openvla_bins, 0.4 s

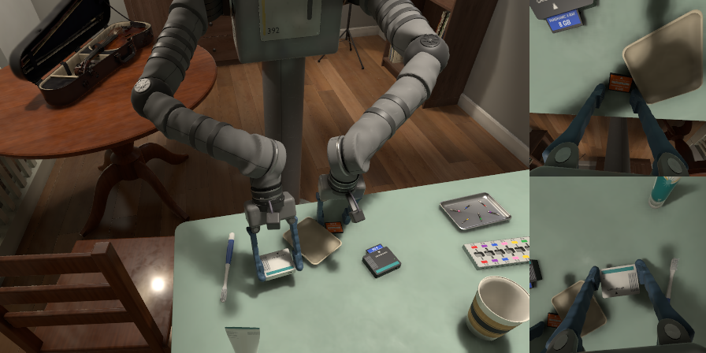R 32 197 755, 15 94 32, -96 22 -19, 68. L 179 107 904, 3 61 79, -100 6 0, 50. Camera 713, -4 -74 -67

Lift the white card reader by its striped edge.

113 128 156 117 187 182 119 128 128 128 128 128 128 102
